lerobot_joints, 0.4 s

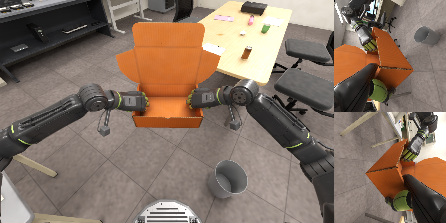R joints 41 42 -40 110 65 -63 -55, 515 -131 904, 56 -1 -83, 2 100 -1, 4, tips 17 42 124, 21 60 124, 3 61 123, -13 61 122, -28 61 109. L joints 53 50 -59 115 60 -52 -37, 501 122 904, 56 5 -83, -9 100 1, 3, tips 15 -37 123, 21 -54 125, 4 -56 124, -12 -58 121, -27 -63 109. Torso joints 399. Base. Head 0 50. Camera 101 0 1363, 64 0 -77, 0 -100 0
{"right_j1.pos": 40.8, "right_j2.pos": 42.1, "right_j3.pos": -40.1, "right_j4.pos": 110.1, "right_j5.pos": 64.7, "right_j6.pos": -62.7, "right_j7.pos": -54.7, "right_grip.pos": 4, "right_thumb_x.pos": 16.8, "right_thumb_y.pos": 41.7, "right_thumb_z.pos": 123.6, "right_index_x.pos": 21.2, "right_index_y.pos": 59.8, "right_index_z.pos": 124.4, "right_middle_x.pos": 3.4, "right_middle_y.pos": 60.6, "right_middle_z.pos": 122.7, "right_ring_x.pos": -12.8, "right_ring_y.pos": 60.5, "right_ring_z.pos": 121.7, "right_little_x.pos": -28.0, "right_little_y.pos": 61.1, "right_little_z.pos": 109.4, "left_j1.pos": 52.6, "left_j2.pos": 49.7, "left_j3.pos": -59.5, "left_j4.pos": 115.2, "left_j5.pos": 60.1, "left_j6.pos": -52.0, "left_j7.pos": -37.5, "left_grip.pos": 4, "left_thumb_x.pos": 14.6, "left_thumb_y.pos": -36.9, "left_thumb_z.pos": 123.4, "left_index_x.pos": 20.8, "left_index_y.pos": -54.3, "left_index_z.pos": 124.5, "left_middle_x.pos": 4.3, "left_middle_y.pos": -56.3, "left_middle_z.pos": 123.6, "left_ring_x.pos": -12.3, "left_ring_y.pos": -57.8, "left_ring_z.pos": 120.6, "left_little_x.pos": -26.8, "left_little_y.pos": -63.4, "left_little_z.pos": 108.7, "t1.pos": 398.8, "forward.pos": 0.0, "left.pos": 0.0, "turn_left.pos": 0.0, "pan.pos": 0.0, "tilt.pos": 50.1}

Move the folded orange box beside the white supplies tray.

{"right_j1.pos": 40.5, "right_j2.pos": 42.2, "right_j3.pos": -39.9, "right_j4.pos": 110.3, "right_j5.pos": 64.7, "right_j6.pos": -62.4, "right_j7.pos": -54.6, "right_grip.pos": 0, "right_thumb_x.pos": 17.8, "right_thumb_y.pos": 75.7, "right_thumb_z.pos": 104.6, "right_index_x.pos": 20.0, "right_index_y.pos": 41.0, "right_index_z.pos": 116.5, "right_middle_x.pos": 3.8, "right_middle_y.pos": 54.4, "right_middle_z.pos": 120.0, "right_ring_x.pos": -12.0, "right_ring_y.pos": 54.7, "right_ring_z.pos": 119.7, "right_little_x.pos": -27.9, "right_little_y.pos": 61.1, "right_little_z.pos": 109.6, "left_j1.pos": 52.6, "left_j2.pos": 49.7, "left_j3.pos": -59.5, "left_j4.pos": 115.3, "left_j5.pos": 60.0, "left_j6.pos": -52.2, "left_j7.pos": -37.2, "left_grip.pos": 0, "left_thumb_x.pos": 18.3, "left_thumb_y.pos": -71.2, "left_thumb_z.pos": 105.3, "left_index_x.pos": 19.3, "left_index_y.pos": -31.8, "left_index_z.pos": 112.6, "left_middle_x.pos": 4.7, "left_middle_y.pos": -48.0, "left_middle_z.pos": 119.6, "left_ring_x.pos": -12.1, "left_ring_y.pos": -54.8, "left_ring_z.pos": 119.6, "left_little_x.pos": -26.9, "left_little_y.pos": -63.3, "left_little_z.pos": 108.7, "t1.pos": 398.8, "forward.pos": 57.5, "left.pos": -8.0, "turn_left.pos": 0.7, "pan.pos": 0.1, "tilt.pos": 50.0}
